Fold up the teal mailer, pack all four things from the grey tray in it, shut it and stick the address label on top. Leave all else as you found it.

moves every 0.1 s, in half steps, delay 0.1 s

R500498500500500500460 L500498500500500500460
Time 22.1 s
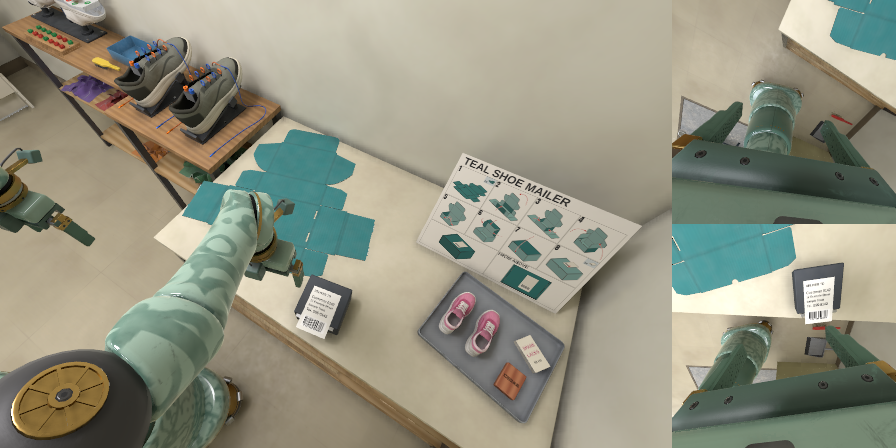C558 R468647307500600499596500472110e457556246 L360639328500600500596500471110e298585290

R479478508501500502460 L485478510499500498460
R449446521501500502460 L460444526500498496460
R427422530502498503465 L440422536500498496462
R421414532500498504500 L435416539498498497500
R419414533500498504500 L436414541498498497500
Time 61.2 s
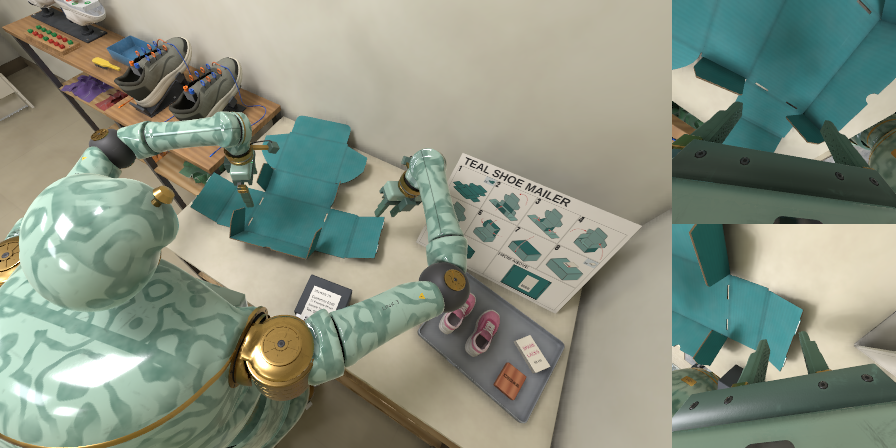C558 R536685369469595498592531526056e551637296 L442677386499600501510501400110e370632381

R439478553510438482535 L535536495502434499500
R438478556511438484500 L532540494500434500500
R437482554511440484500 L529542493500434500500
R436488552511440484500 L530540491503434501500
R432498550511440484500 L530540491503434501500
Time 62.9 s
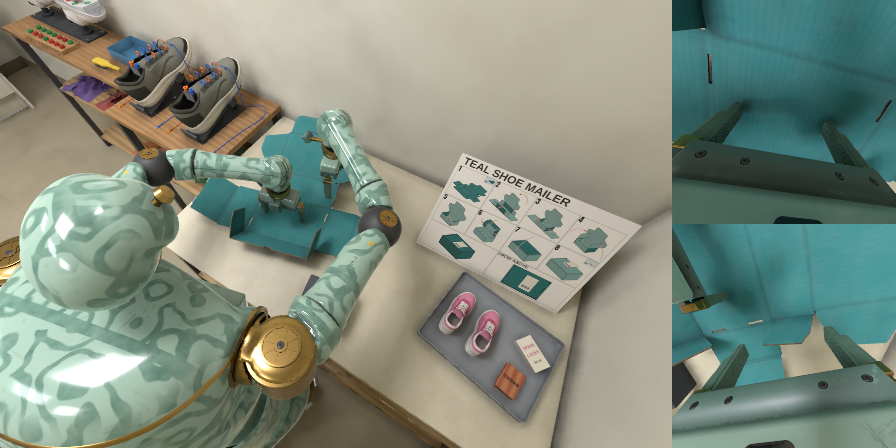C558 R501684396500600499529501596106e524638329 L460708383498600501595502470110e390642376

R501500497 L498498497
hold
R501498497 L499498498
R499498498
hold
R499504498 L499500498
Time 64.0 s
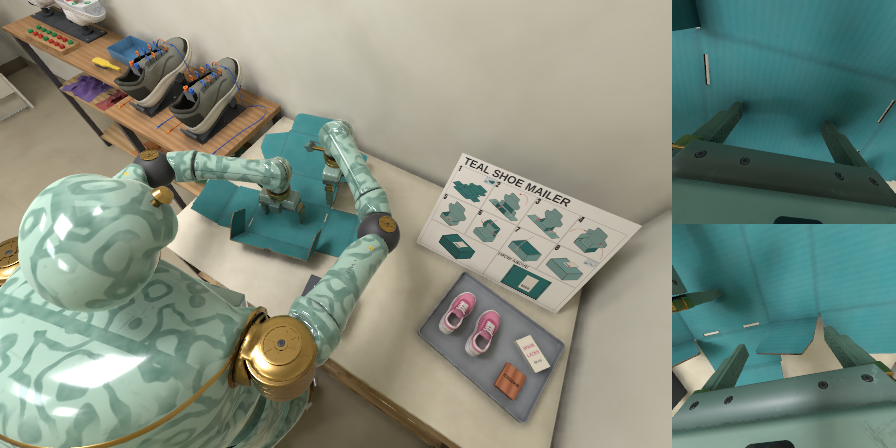C558 R502695396500600500529500596106e524645328 L460710383500600501595501470109e390644375

R497516488500500500500
R495492484494500502500
R494480480489500505500
R491470475484500505500
R488466467482500505500
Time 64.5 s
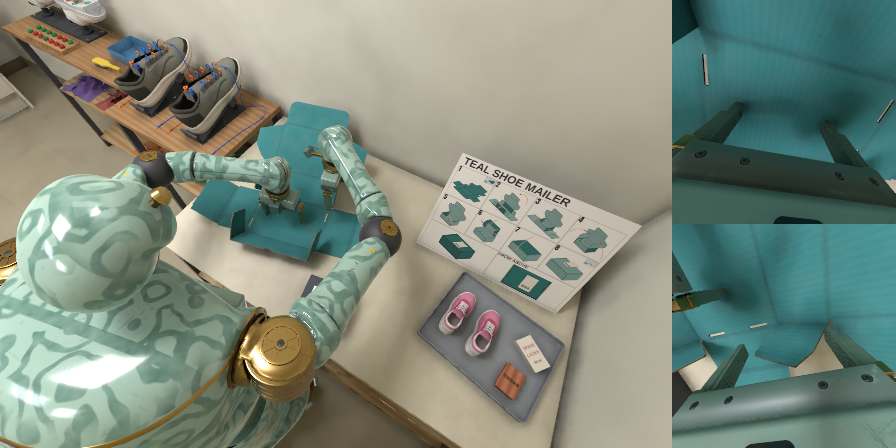C558 R501693391498600494529506595107e525643327 L461710383500600501595500470109e389644375

R486466459480500506500
R484468453478500507500
R484476449478500507500
R483482447480500506500
R484494446486498504500
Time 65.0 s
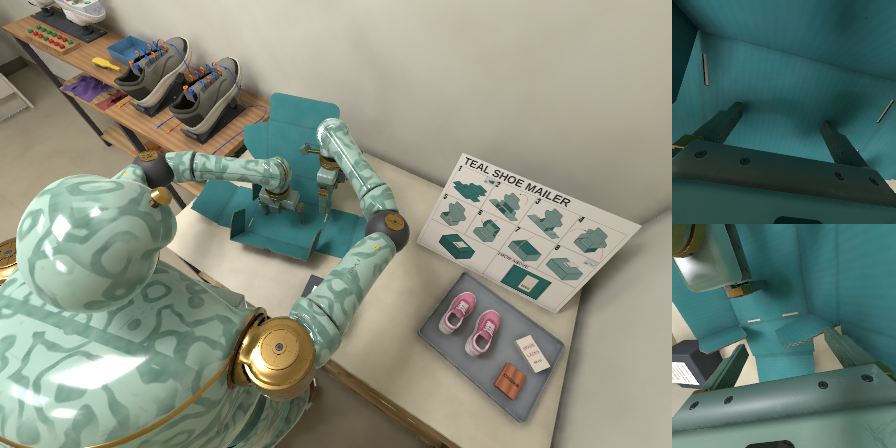C558 R497685380494598479529522593106e527638327 L461710383500600501595500470109e389644376

R486502448
R486512452497500502500
R488518458 L498512501500500504481
R493518474 L494476499
R498514485 L490434495502504506500
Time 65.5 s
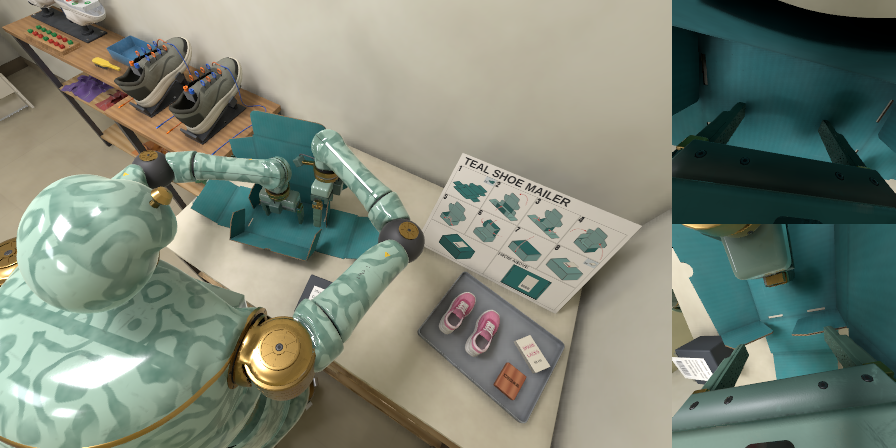C558 R494685369493597478529523593106e534637321 L461710383500600500595500470091e390644376

L490414495502524503500
L488424493504548502500
L486438492505562504500
L480444491505564504500
L471450488505564504500
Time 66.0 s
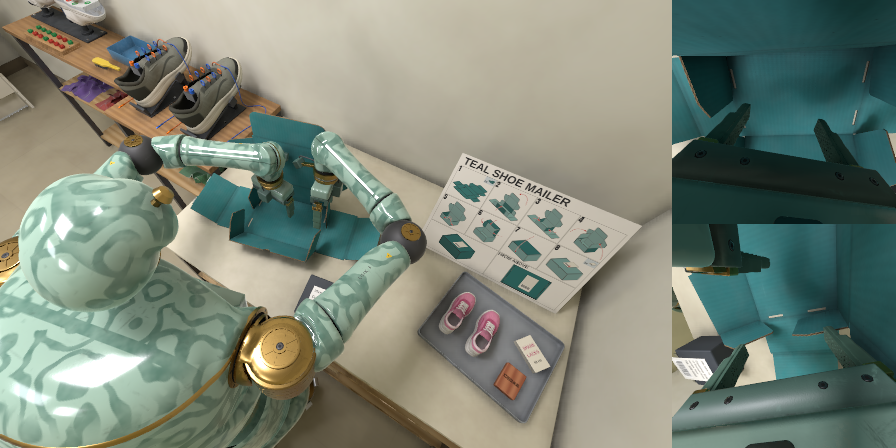C558 R493685368493597478529523593106e535637320 L457690381498600505576505435090e385632378

L464456485504564502500
L459460484502564503500
L455466481503564505500
L452468481505564504500e452500507
L449472480504562502500
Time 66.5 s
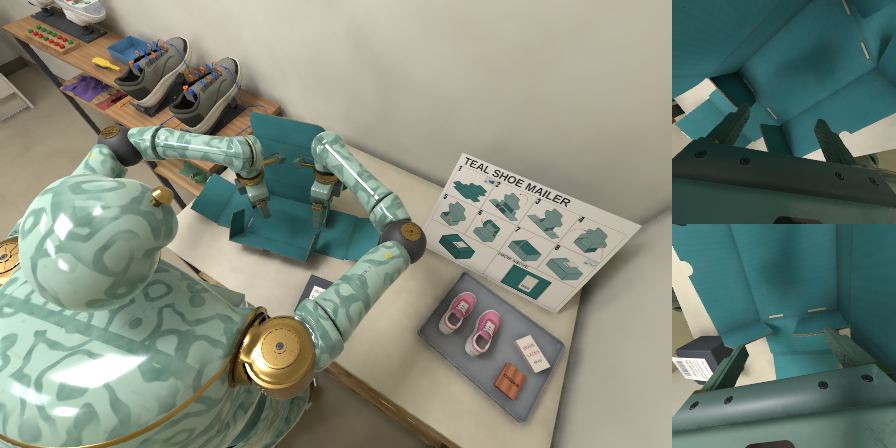C558 R493685368493597478529523593106e535637320 L447680377499599510532510406090e377629380

L448476481504564502500
L445482481505562504500
L440490481503556505500
L439494482502548503500
L456498487501530502500e457516496
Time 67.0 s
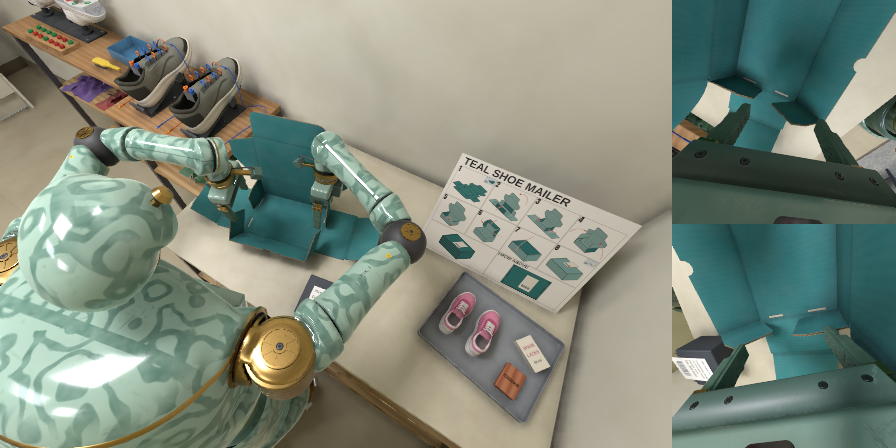C558 R493685368493597478529523593106e535637320 L432675372503599514479514403090e362630381

hold
L497500499498502501500
hold
L500500500
hold
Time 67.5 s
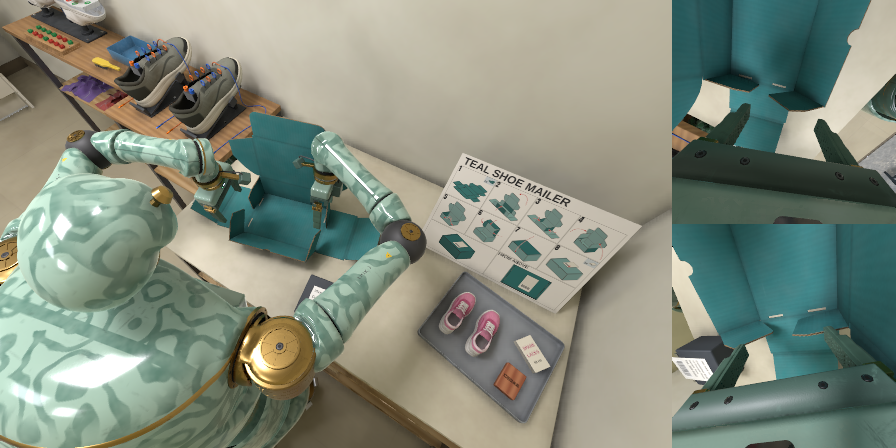C558 R493685368493597478529523593106e535637320 L428675371504599513470514406090e357632381

hold
hold
hold
L502500499
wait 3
R500516496 L498522494
R500518496 L498544489
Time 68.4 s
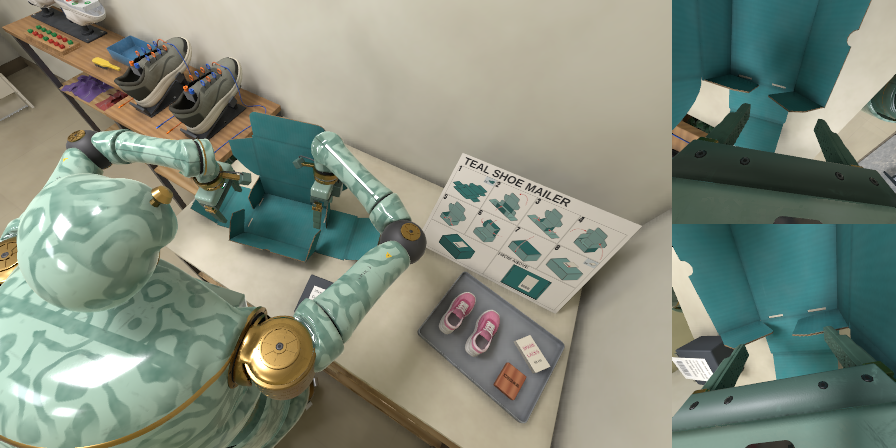C558 R493685368493597478529523593106e535637320 L429675371504599513470514406090e357632381

R498518494 L497556492
L500552500
L503534508
L507512515
L512496526504502500500
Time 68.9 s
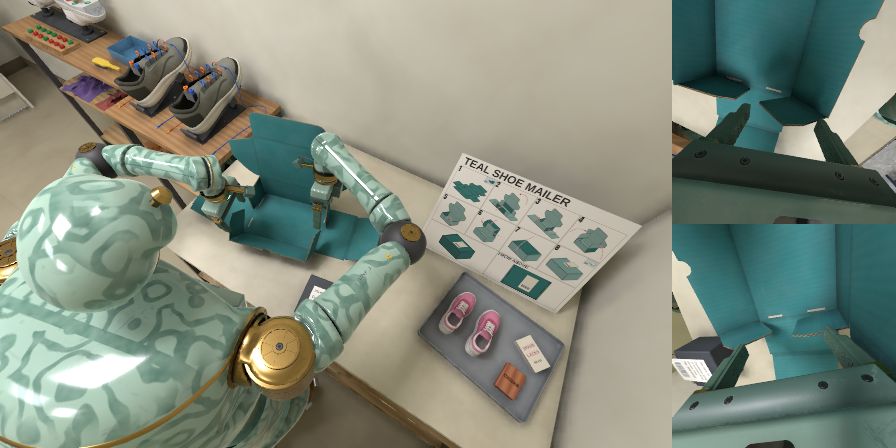C558 R493686368493597479529522593106e535637320 L429687371504599513470514406090e356641380

L514488534508502497492e507504500
L516490544510502496500
L518496550512502497479
L517504553512504497500
L516510551511504495494
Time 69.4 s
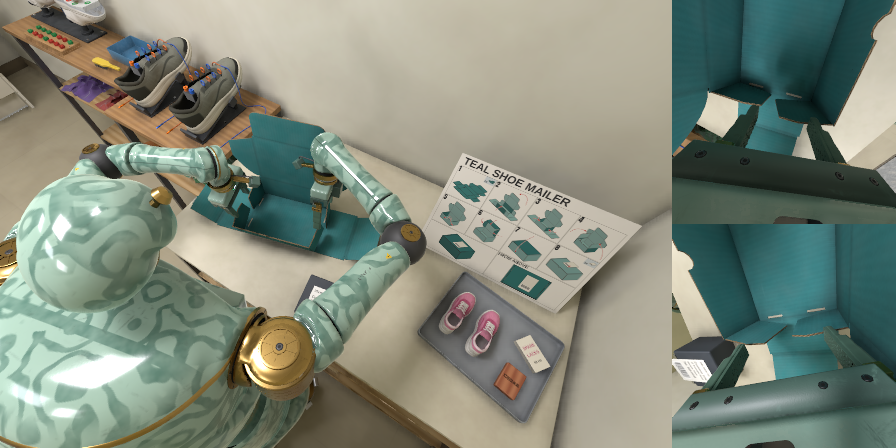C558 R493686368493598479529522593106e535637320 L432685381506598520468521408068e358642380

L516516547510502496500
L514520541504500500514
L509522525489500505500
L505526518477500508500
L501528509470500509500
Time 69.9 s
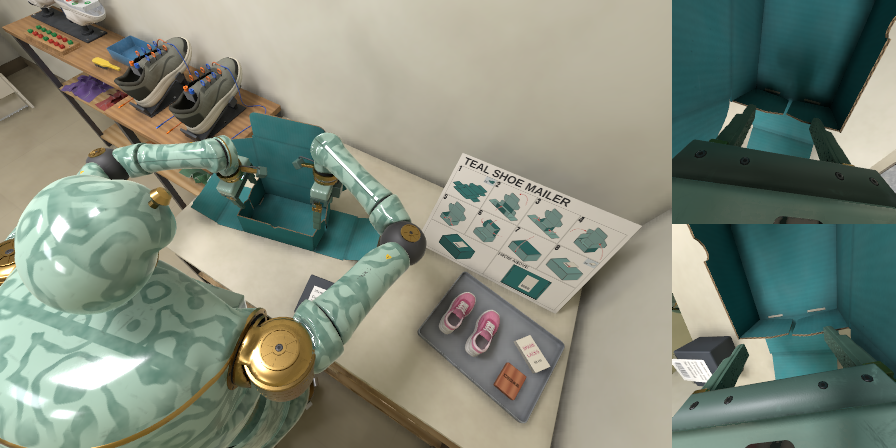C558 R493686368493598479529522593106e535637320 L435687389506598517467518407076e360645379

L500526507473498510492
L500524507485498507500
hold
L503518505502500499500
hold
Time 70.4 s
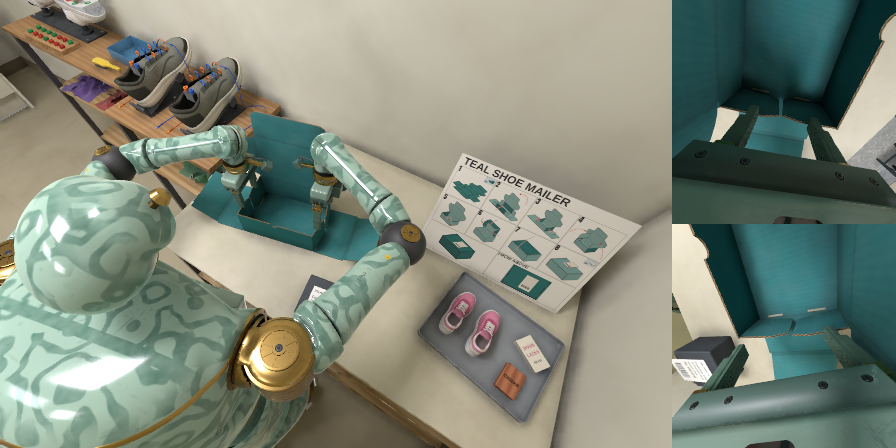C558 R493686368494598479529522593106e535637320 L435689390499600500466499406069e365644380

hold
R490516499
R482512502
R479498501
R486482500492498505460 L503518505
R512458497493506504460
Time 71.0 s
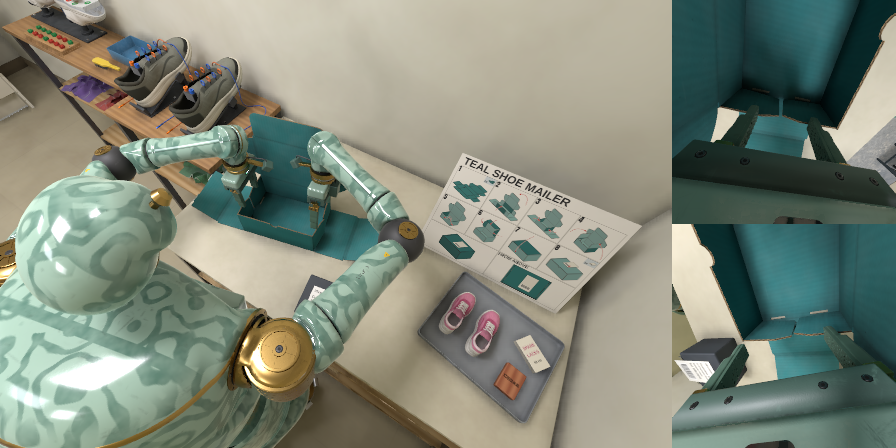C558 R491685368493597477530524592106e534636321 L435689390499600500466500406069e365644380

R537444491496518505460
R554468484494538506460
R564504481495556508460
R569526482495566508470
R569528482495566508500
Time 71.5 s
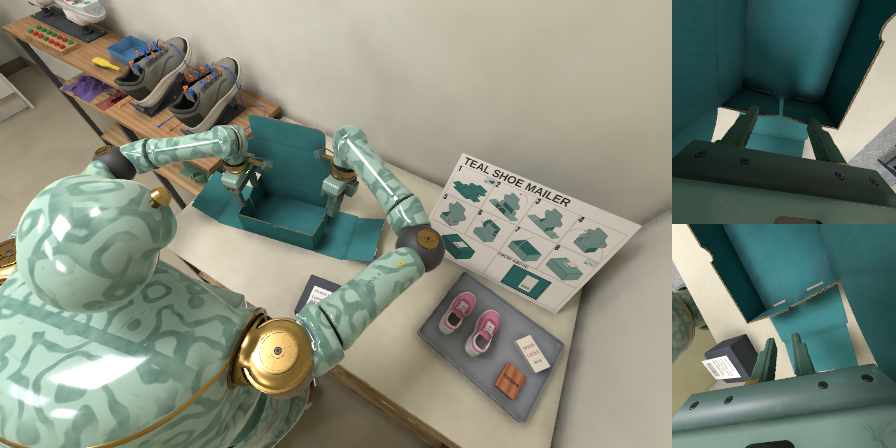C558 R502678364481596478556529578008e541631314 L435689390500600500466500406068e364644380

R569528482495566508500
R569528482495566508500
R569526482495566508500
R569526482495566508500
R572526483495566508500
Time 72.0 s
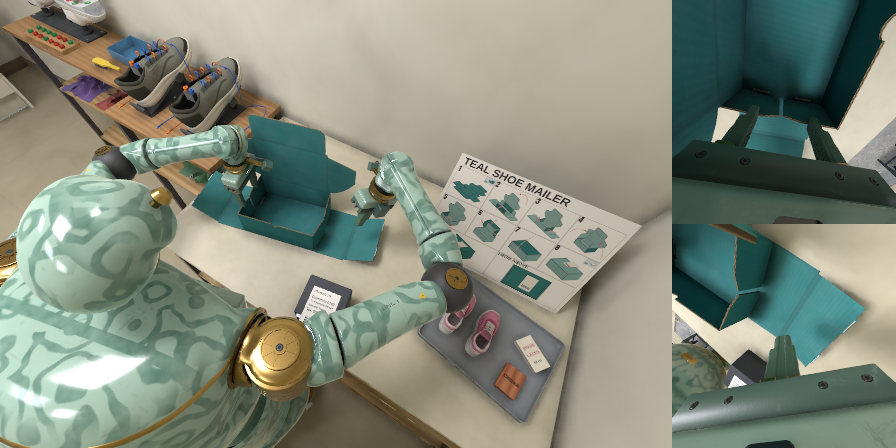C558 R521686358464593493589537526000e553635292 L435689390500600500466500406068e364644380

R572528483495566508500
R572528483497566507500
R570532484496564505500
R560552486498546504500
R543572489499526503500
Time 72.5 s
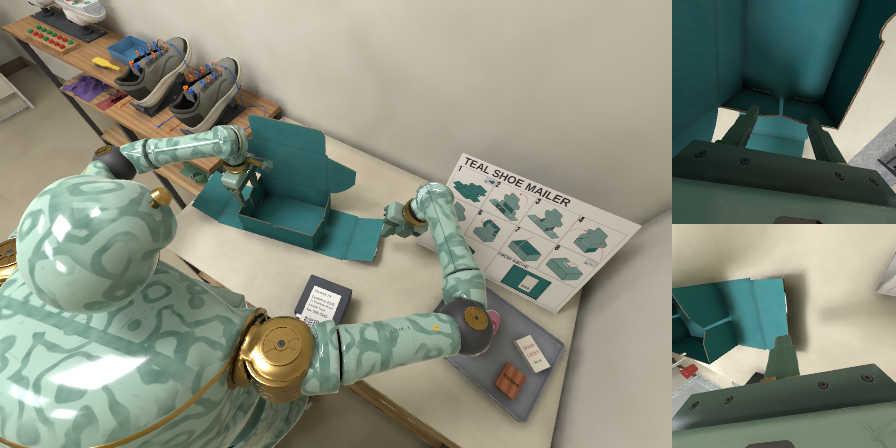C558 R538693354460591510588542477000e556636279 L435689390500600500466500406068e364644380

R512576497
R489568505
R482544509
R492520505
hold
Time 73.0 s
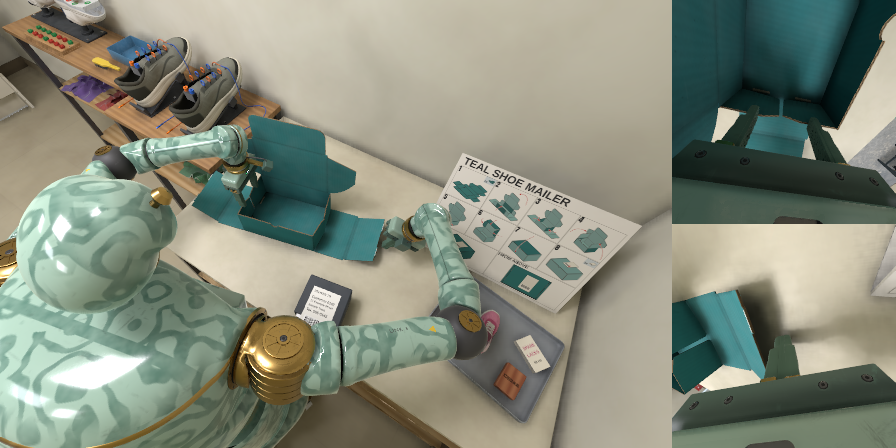C558 R539708354460590513586543471000e555641277 L435689390500600500466500406068e364644380

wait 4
R500502504
R502504506
hold
R501502502
hold
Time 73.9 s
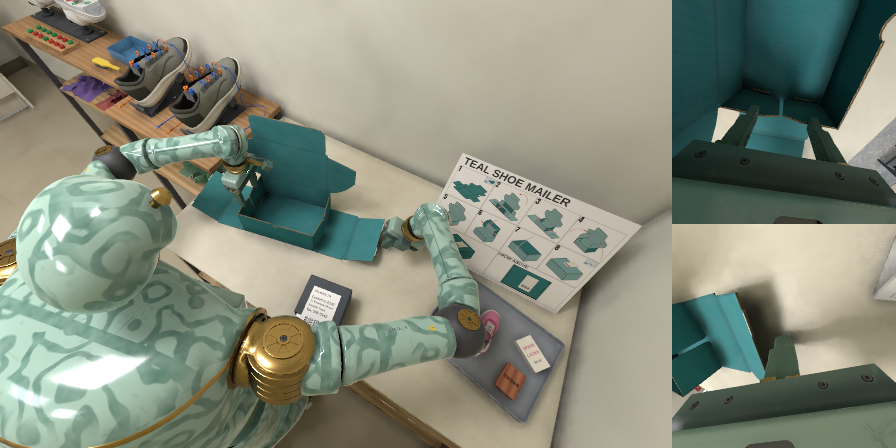C558 R539708354460591513586542472000e555642278 L435689390500600500466500406068e364644380

R497502502
R481502507501500509500
R461502513504500517500
R451502519504500514500
R449500521
R445502518499500498500
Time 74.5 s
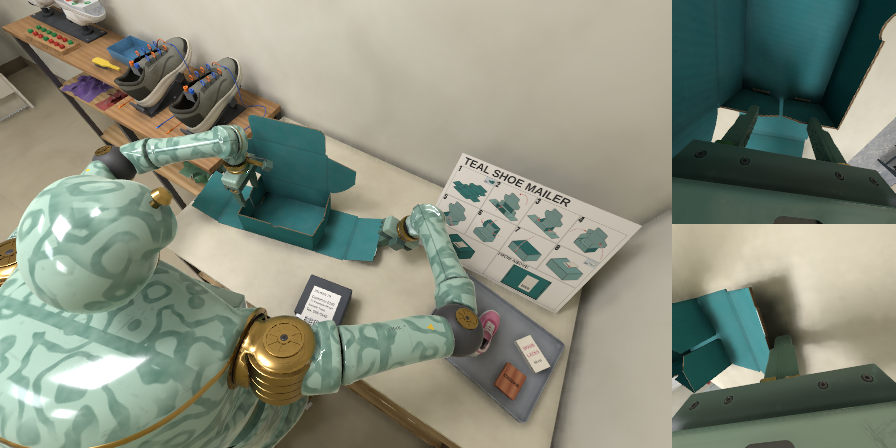C558 R533708356453587515583549472000e555643279 L435689390500600500466500406068e364644380

R441506519497500492500
R439504520496498490500
R444500519495498489500
R449490516
R463474512
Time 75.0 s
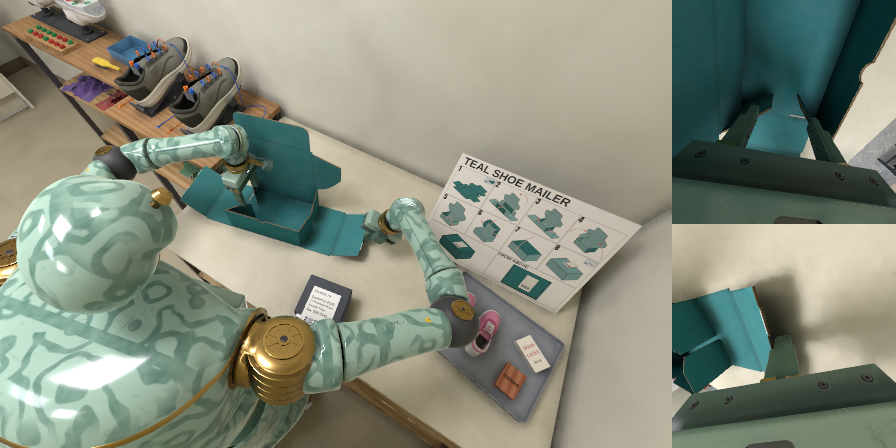C558 R521707360459590513586543471000e554643284 L435689390499600499466499406069e365644380

R469462510
R470456509500500500526
R469446510
R464436511500500500540
R450440518500500500534
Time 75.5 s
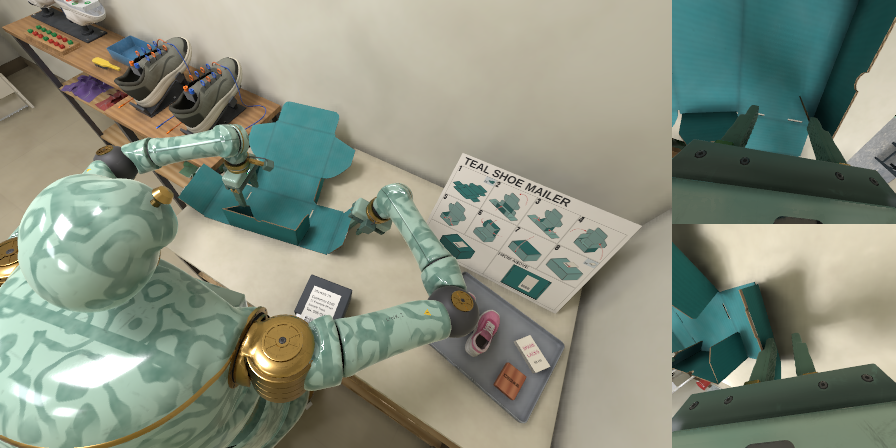C558 R514697362459590513586543471026e554640287 L435689390499600498466498406069e365644380

R434448523500500500524
R422462526e485482547
R417478527500498500494
R416502528497498492500
R421524524494500483500
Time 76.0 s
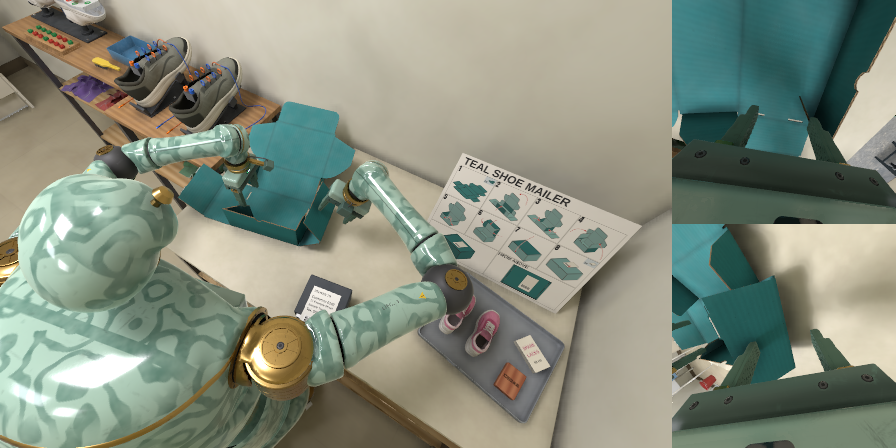C558 R497685368460591513586542471068e551635297 L435689390499600498466498406069e365644380

R449542516490500473500
R478552507487500465489
R500558500488498463500
R511576495485500462486
R519600493485500465500
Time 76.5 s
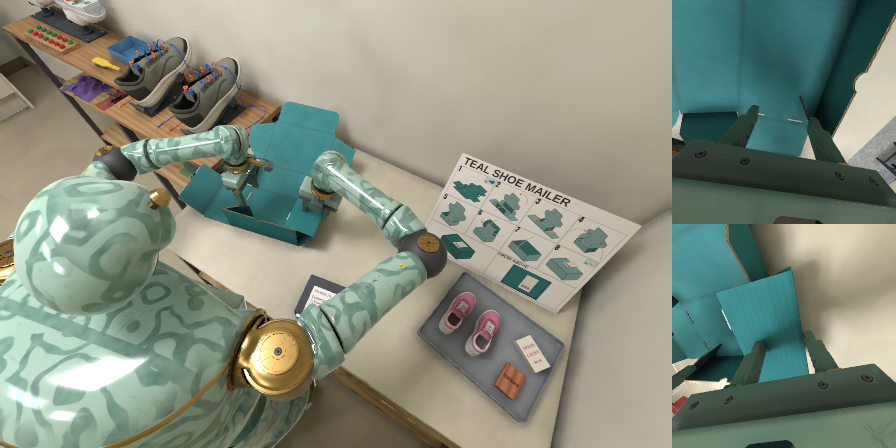C558 R487689371481598508593520469055e541632313 L435689390499600499466499406068e365644380

R503506508499500503500 L501506509498500501500 B500500500
L502504506 B500500500
R501506509501500497500
R503506508501500497510
R502506506501500497500
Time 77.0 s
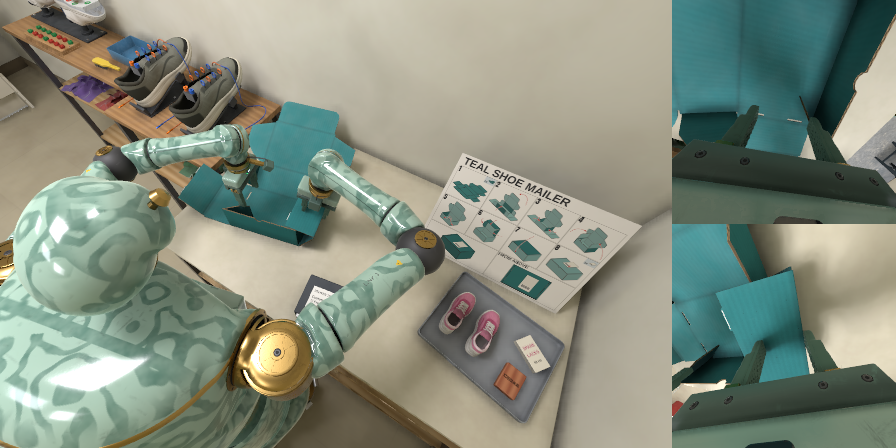C558 R487689372481598507593520469042e541632313 L435689390498600498466498406069e365643380

R497508499498500497507
hold
R500506500
hold
R506490498500500500486 L500492500
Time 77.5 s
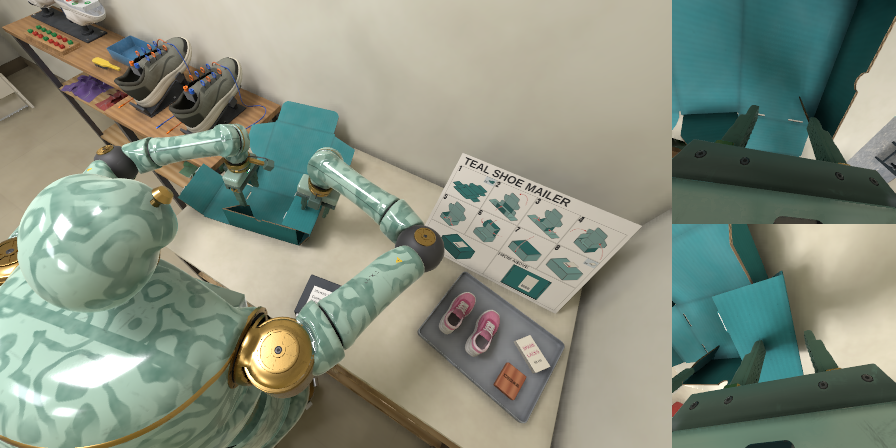C558 R486689373483598507593519468055e541631314 L436689391499600498466498406068e365643380

R514454496 L497466502
R520420494501498497500 L495446503502494499500
R519408493501492497500 L495442503502482499500
R517418496501478497500 L498452501500466500500
R515434505501454494500 L506464501500448500500
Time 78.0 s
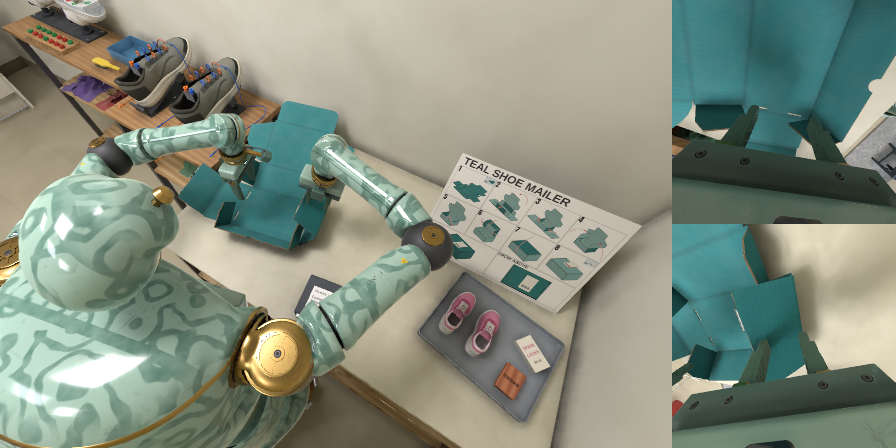C558 R490676372483598507594518471041e542624312 L435680391499600499471499404068e364637381

R511452514502436492540 L514476500503436501540
R507470529502430489540 L522488498503432501540
R504484540502430489540 L526498496501434502540
R501496547504428491530 L527504494500434500500e525488498
R500504548504428491500 L526510496502434499500
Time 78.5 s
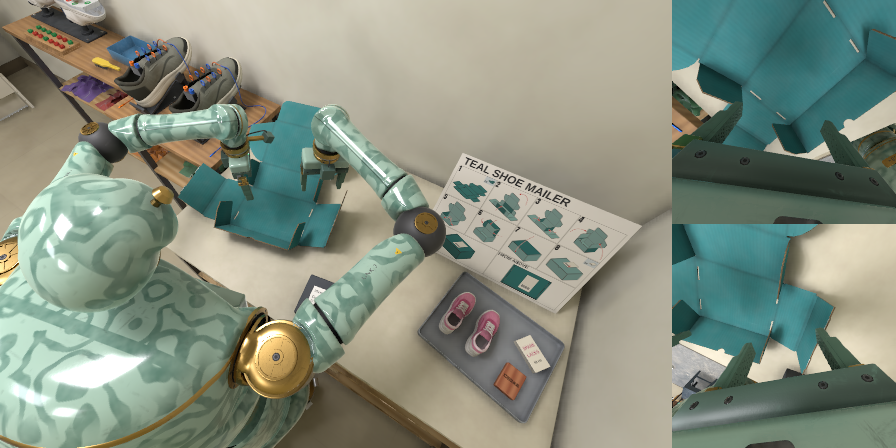C558 R492664377488599500597512523085e537620318 L439675391499600500524500403110e368626381

R500508548505430490500 L525516494503434501500
R498510549505430490500 L520520494503434501500
R494514546504430491500 L517522494502434499500
R490518547504432491500 L514524496502432499500
R484522546504436491500 L513522494502434499500
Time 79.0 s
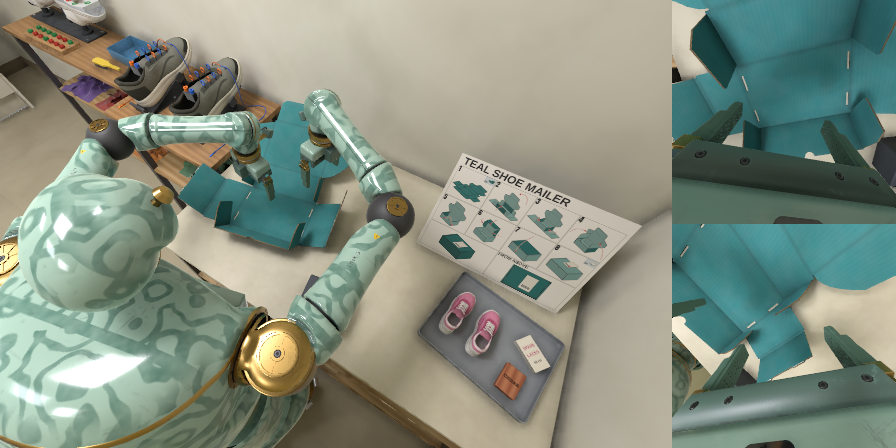C558 R492666390496600498564504577106e525624329 L445679390499600501575502434110e374624381

R484522539505450492500 L511518495503446501500
R491514520504474495500 L505510497500472500500
R497504507503492498500 L502504496500490500500
hold
hold
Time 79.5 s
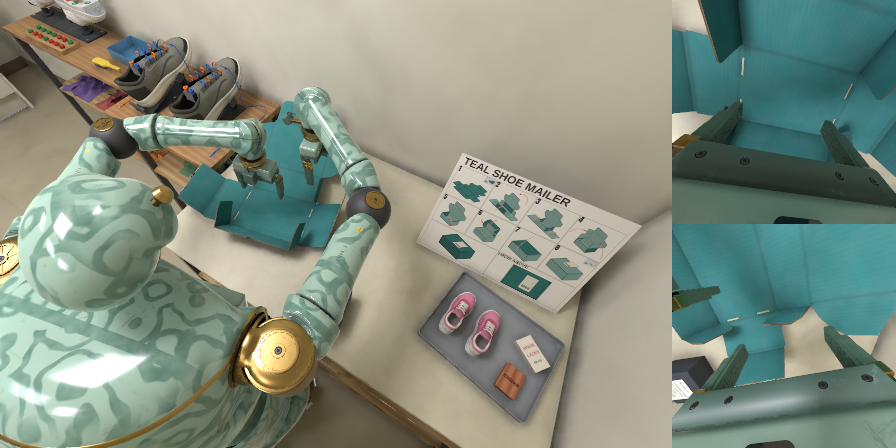C558 R490670398502600499533500595106e517628334 L447683389498600501594502467110e376623380

R499500498500500500500
hold
R500512500 L499518498
R500540500501500502500 L501558497500502500500
R500564500 L503592498
R500572500 L505604497
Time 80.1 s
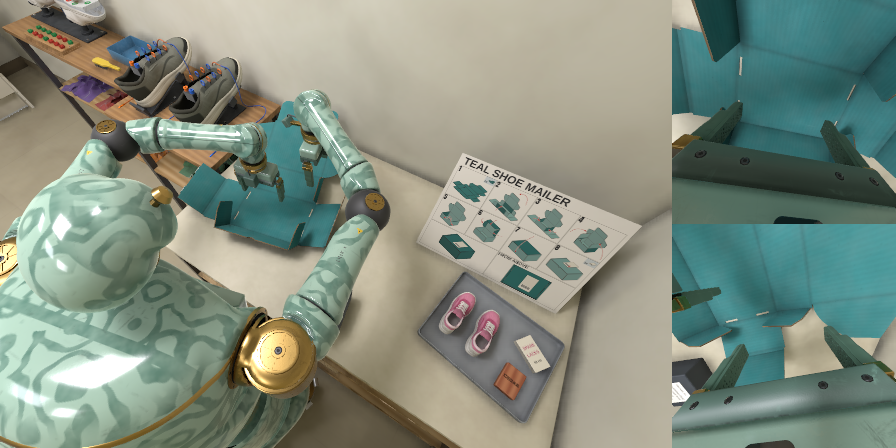C558 R489673398501600500532500595106e517631334 L447688389498600502594502466110e377626380

R497570499501500502500 L504596495499500498500
R496570498 L502582496499502498500
R496560493 L501558497
R497536488 L499528498
R495508484497500502500
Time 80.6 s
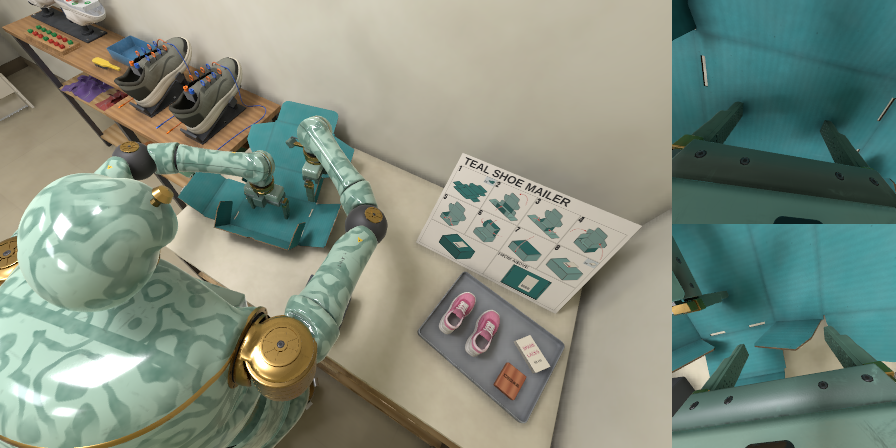C558 R489691398500600500532500595106e517642332 L448710388500600500594500465109e378640379

R494488480490500504500
R489474471483500506500
R486468464478500507500
R482470457475500509500
R479474449473500510500
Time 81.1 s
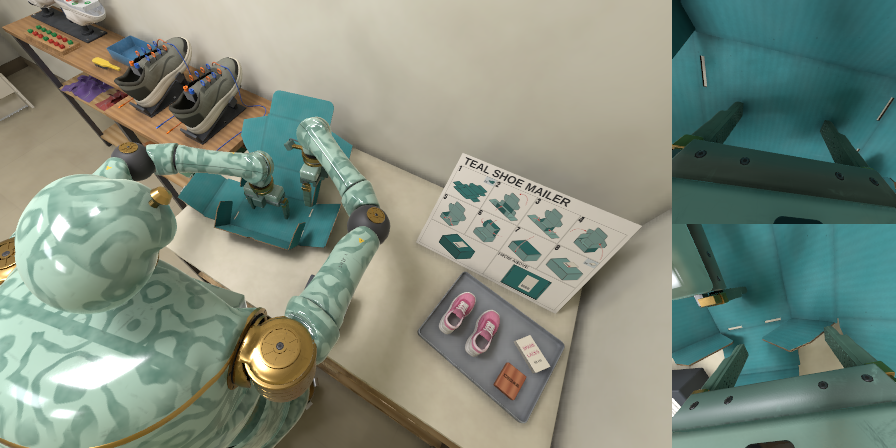C558 R487688391497599490532510594107e518640332 L448710388500600501594500465109e378640379

R480482446477500508500
R480494446
R482504450
R483514451
R486516464 L495496496500500504481
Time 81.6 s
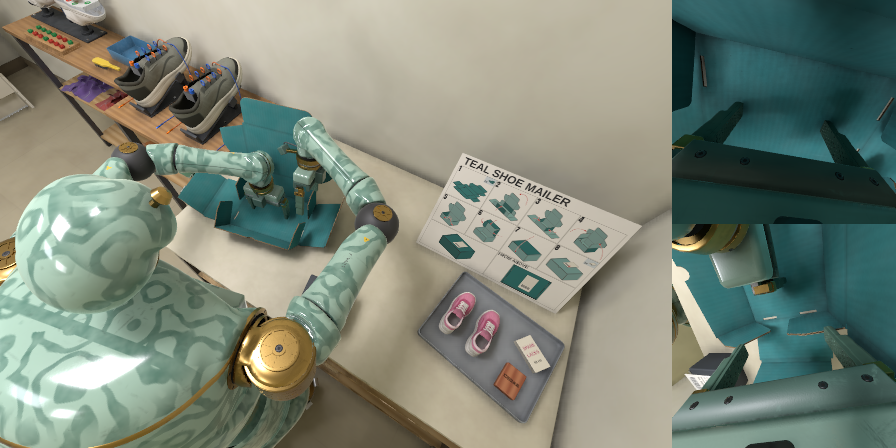C558 R482684378492597477532525592107e523636330 L448710388500600501594500465109e378640379

R492514479 L491452494500504504500
L490414495502520503500
L487406494504546502500
L483422492504564502500
L477434493505572504500e472478504
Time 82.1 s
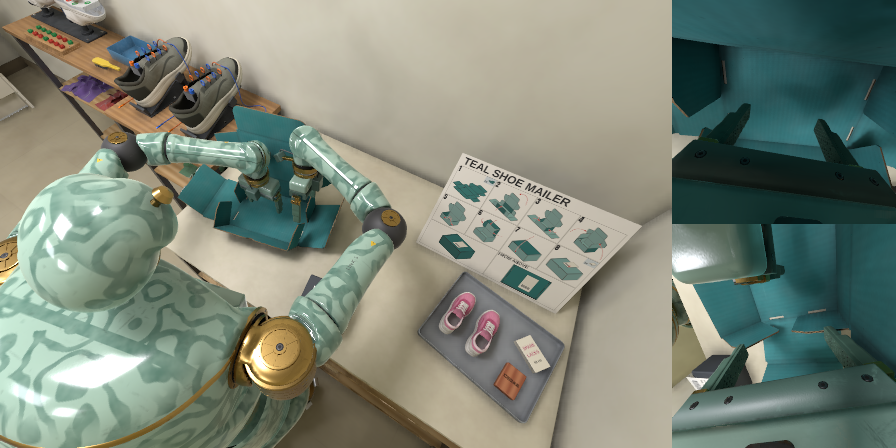C558 R480685373492597478532523592107e526637328 L446697387498600503587503451090e376632380

L469440492507574503500
L458448486507574503500
L451454486505572504500
L447460484505572504500
L445464485504572502500
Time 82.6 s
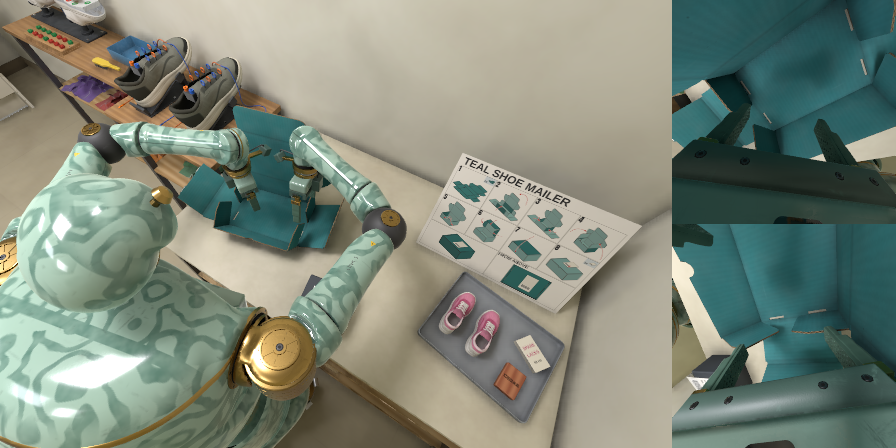C558 R480685373492597478532523592107e526637328 L437682384500600509538508408090e365627381

L441470485504572502500
L435478487505570504500
L430488487505564504500e425522486
L438494492504548502500
L463500495501524502500
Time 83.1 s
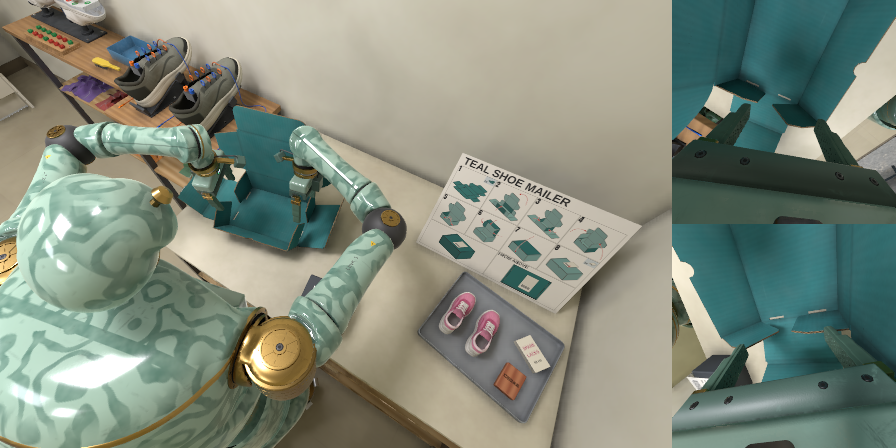C558 R480685373492597478532523592107e526637328 L421675381504599513476514404090e347629379

hold
L500500500
L500498500500500500500
hold
hold
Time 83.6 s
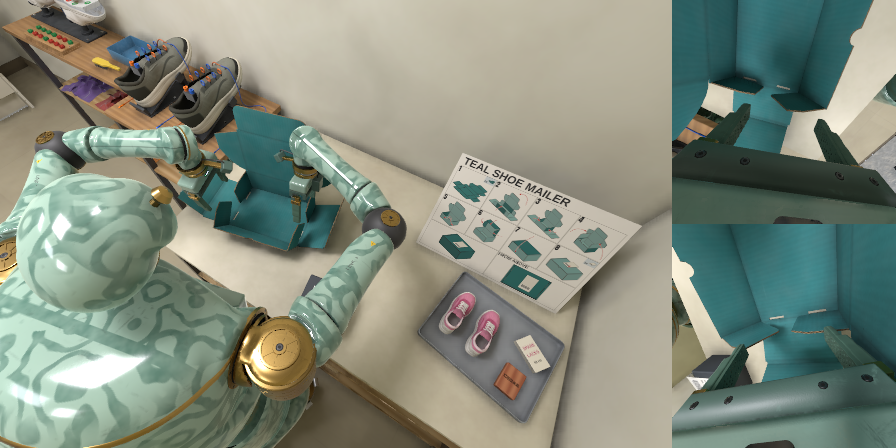C558 R480685374492597478532523592107e526637328 L417675380505599513466514407090e342630378

R500512496 L498520501
R500514496e494516502 L499538503
L499548503
L502544503
L503530508
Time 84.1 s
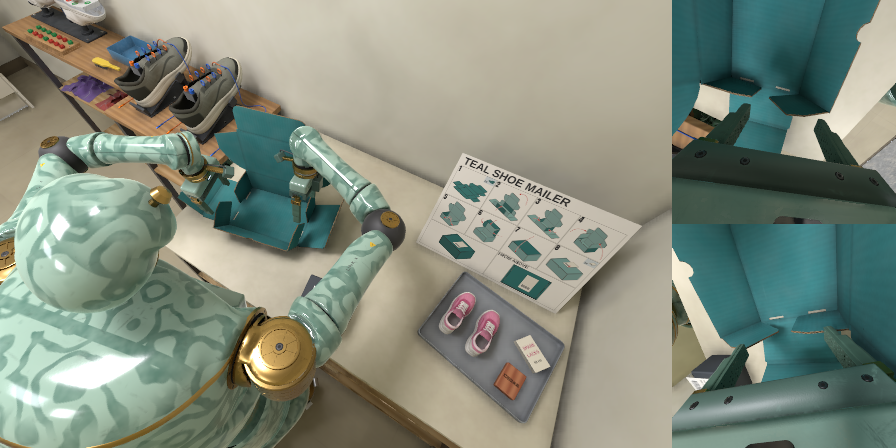C558 R480685374492597479532523592106e526638328 L417681381505599513466514407090e342635377

L506514513500502500500
L511500524504502500500
L515496535510502496483
L519500545516502495500
L518510548517502494472
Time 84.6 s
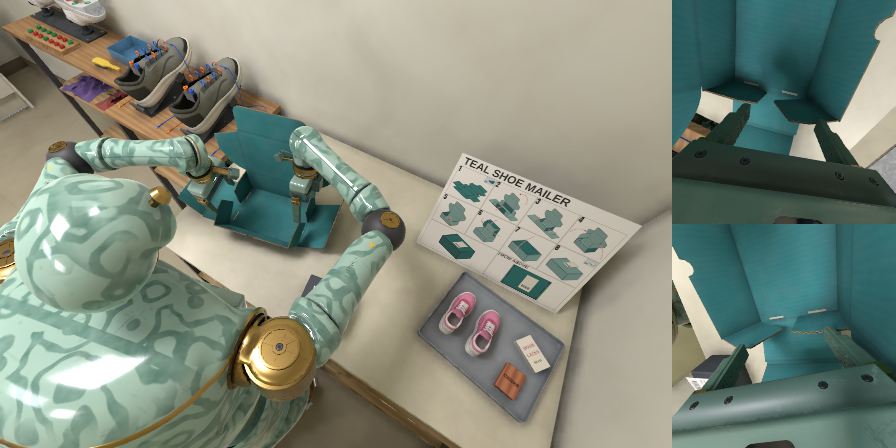C558 R480685374492597479532523592106e525638328 L419684386506599516465517408090e343638377

L517520546513502494500
L516528540505500497489
L509532525490500504500
L505528511478500510500
L502528506471500514500
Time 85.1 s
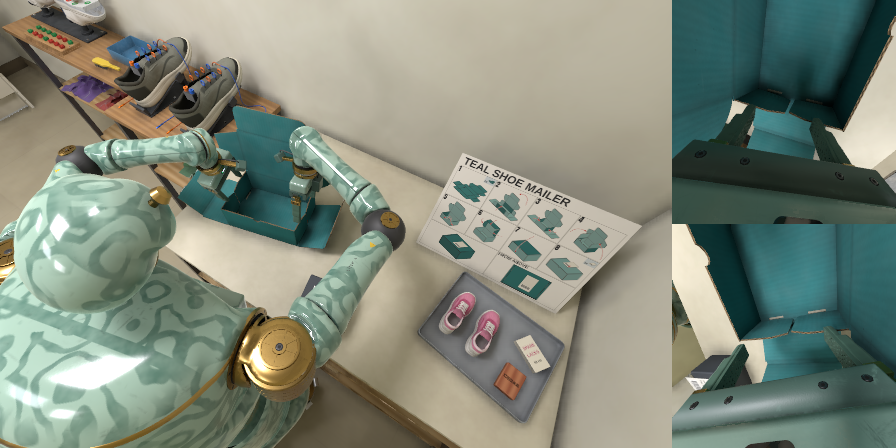C558 R480685374493597479532523592106e526638328 L423686396508598519464521409077e346641378

L500526504471500511495
L500524504483500506500
L500522507
hold
hold
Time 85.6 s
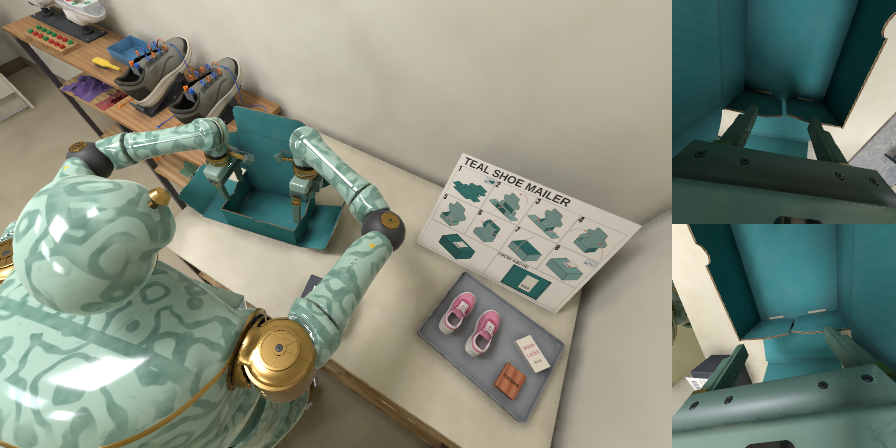C558 R480685373493597479532522592107e525638328 L423689396501600500462500407071e352640379

R501470490492504503460
R504428483490512504460
R512414485493534507460
R521432489494552509460
R537458488494564509460 L499522503
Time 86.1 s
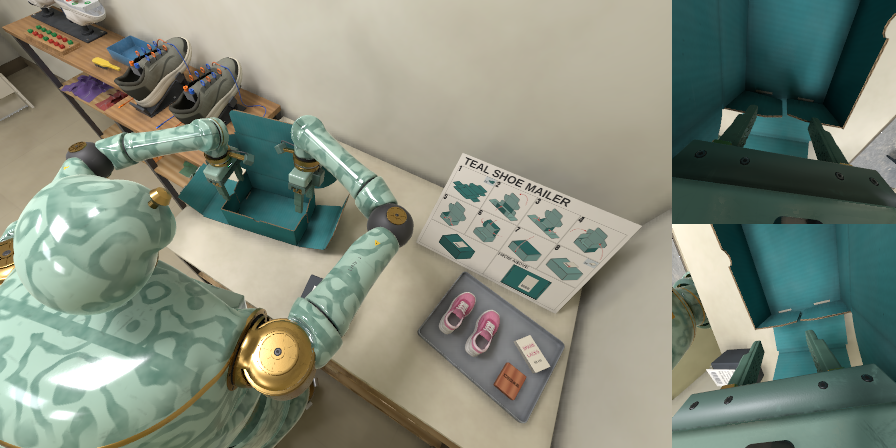C558 R481674370488597477541526588059e529630326 L423689396501600500462501407072e352640379

R552478488494566509469
R561494487494566509500
R564502488495564508500
R564506488495564508500
R565506490495564508500
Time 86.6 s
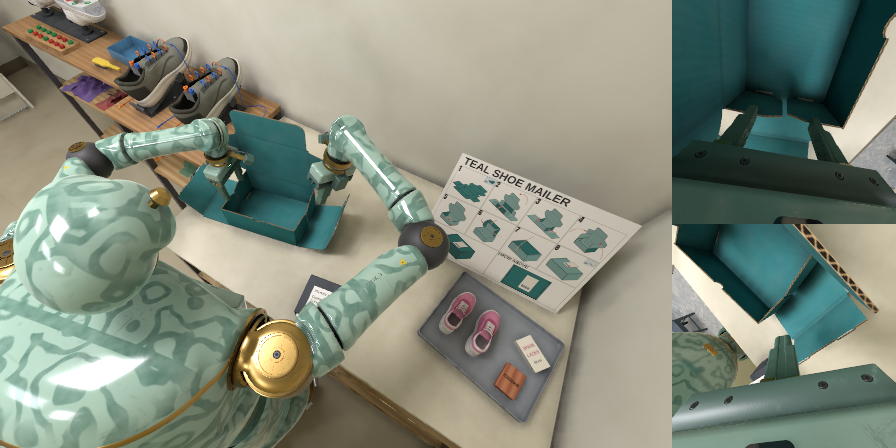C558 R493668366470594486580533550000e542626311 L423689396501600500462501407072e352640379

R566506489495566508500
R565508490495566508500
R563516491495564508500
R557528492497562507500
R536554496497550507500
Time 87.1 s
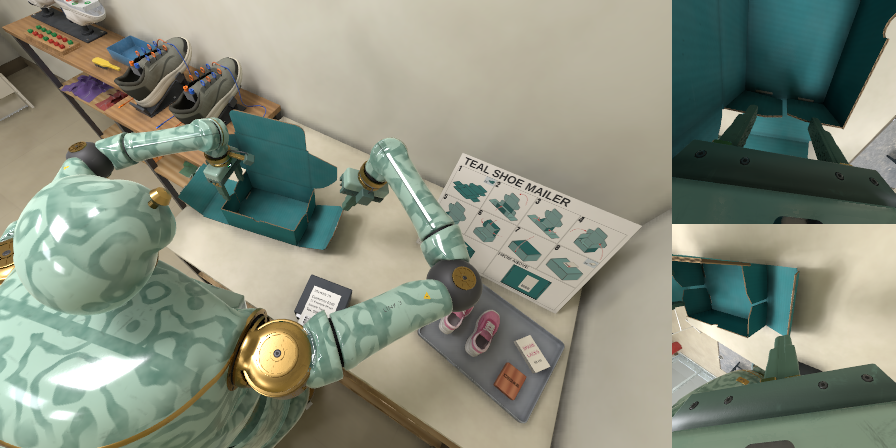C558 R510670362460592504591540495000e552628293 L423689396501600501462501407072e352640379

R515578502498534504500
R500584507498518501500
R493572507
R492546505
R496520505
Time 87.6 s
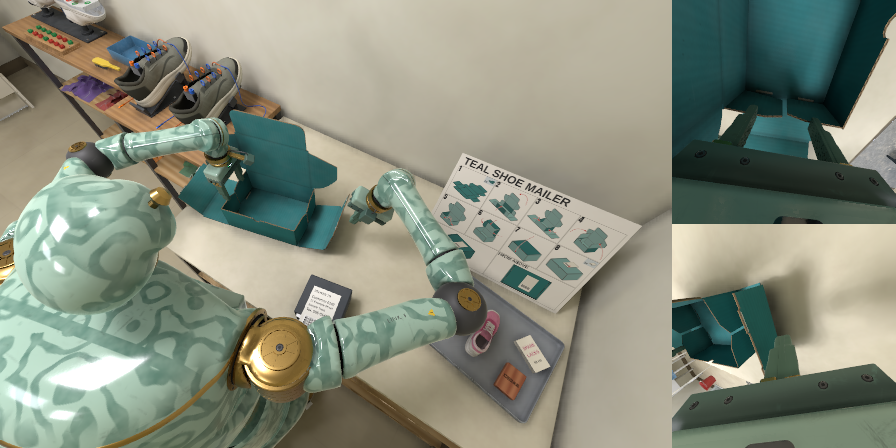C558 R513687362460591514585542470000e554635286 L423689396501600501462501407072e352640379

R499506503
hold
hold
hold
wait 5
R490520504
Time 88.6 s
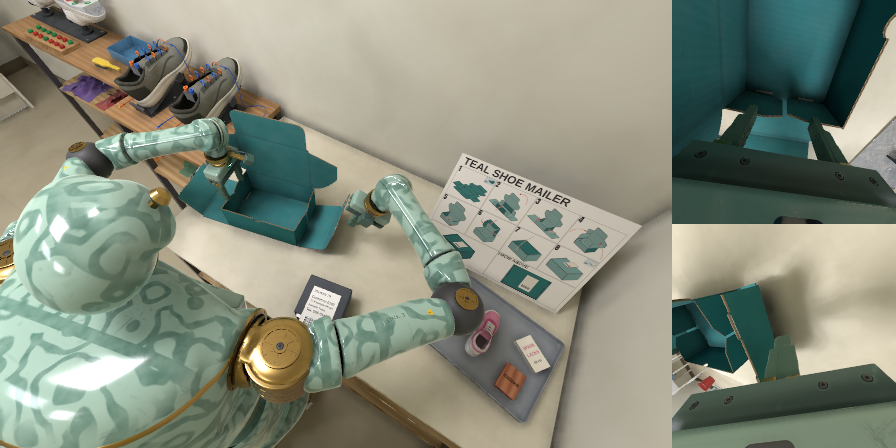C558 R513690362460591514586542470000e554636286 L423689396501600501462501407071e352640379

R479538504
R472548504
R473544506500502500500
R468534509
R461520513
